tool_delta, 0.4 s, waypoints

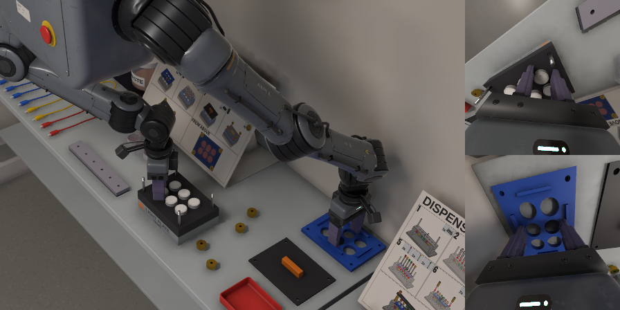R 333 1357 1329, 0 100 0, -77 0 -64, 67. L -125 1310 1417, 0 100 1, 1 -1 100, 35. Base. Camera 1381, 3 64 77, 100 -4 0

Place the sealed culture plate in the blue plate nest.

R500500444500500500505 L508540440500500516540 B500500500
